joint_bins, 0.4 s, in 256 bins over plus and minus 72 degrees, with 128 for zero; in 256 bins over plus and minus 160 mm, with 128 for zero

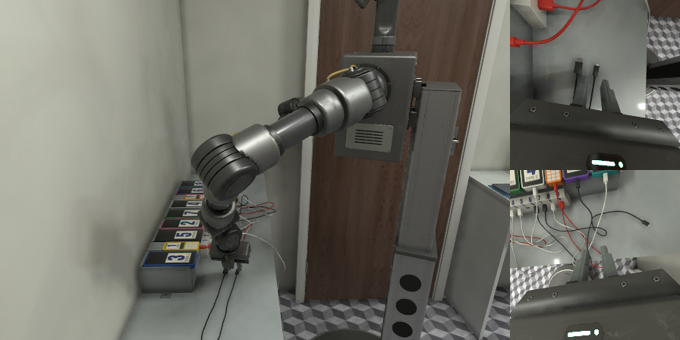R joints 60 49 -80 117 -56 -38 -71, 508 -226 985, 44 25 -86, 50 -87 0, 22. L joints 66 58 -123 103 -15 -3 -134, 386 302 848, 12 -49 -86, -97 -23 0, 22. Torso joints 896. Base. Camera -43 1133 1502, 37 -86 -34, -92 -40 0

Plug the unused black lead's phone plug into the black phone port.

128 128 128 129 128 128 129 51 122 121 130 122 132 125 130 51 128 128 128 128
